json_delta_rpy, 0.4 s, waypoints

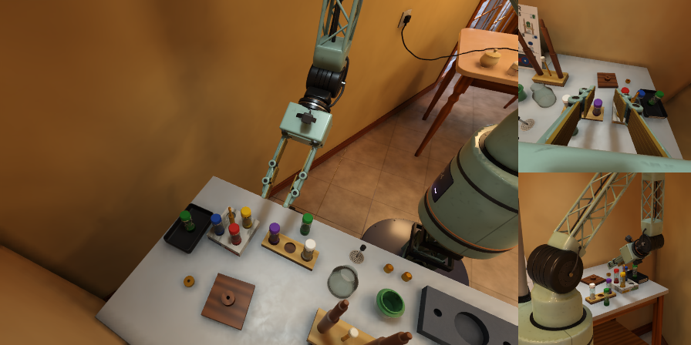R 569 384 205, 1 81 -58, 100 0 1, 50. Camera 416 755 771, 32 -56 -76, -88 -47 -2

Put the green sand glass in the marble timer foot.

{"arm": {"position": {"x": -75.8, "y": -36.1, "z": -38.5}, "rotation": {"roll": -0.1, "pitch": 0.8, "yaw": 5.9}}}
